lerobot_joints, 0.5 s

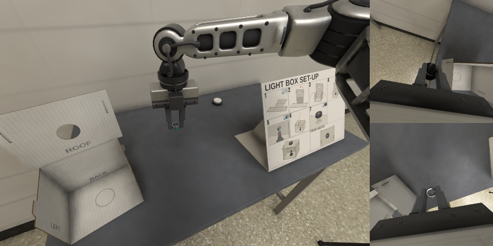R joints 110 28 -105 97 -73 83 -109, 445 -95 189, 0 0 -100, -11 -99 0, 22. L joints 72 85 -60 133 77 -85 57, 386 330 197, 43 5 -90, 17 -99 3, 22. Torso joints 404. Base. Head -17 40. Camera 121 -24 467, 74 -22 -64, -29 -96 0
{"right_j1.pos": 110.2, "right_j2.pos": 28.3, "right_j3.pos": -105.0, "right_j4.pos": 96.6, "right_j5.pos": -72.9, "right_j6.pos": 83.1, "right_j7.pos": -109.0, "right_grip.pos": 20, "left_j1.pos": 71.8, "left_j2.pos": 85.3, "left_j3.pos": -59.9, "left_j4.pos": 133.0, "left_j5.pos": 76.6, "left_j6.pos": -84.5, "left_j7.pos": 57.2, "left_grip.pos": 20, "t1.pos": 403.6, "forward.pos": 0.0, "left.pos": 0.0, "turn_left.pos": 0.0, "pan.pos": -16.8, "tilt.pos": 39.9}

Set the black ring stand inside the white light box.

{"right_j1.pos": 110.3, "right_j2.pos": 25.1, "right_j3.pos": -101.5, "right_j4.pos": 96.8, "right_j5.pos": -72.2, "right_j6.pos": 85.5, "right_j7.pos": -127.8, "right_grip.pos": 0, "left_j1.pos": 84.2, "left_j2.pos": 54.1, "left_j3.pos": -69.0, "left_j4.pos": 134.4, "left_j5.pos": 79.9, "left_j6.pos": -105.5, "left_j7.pos": 92.9, "left_grip.pos": 11, "t1.pos": 406.3, "forward.pos": 0.0, "left.pos": 0.1, "turn_left.pos": 0.0, "pan.pos": -16.8, "tilt.pos": 39.9}
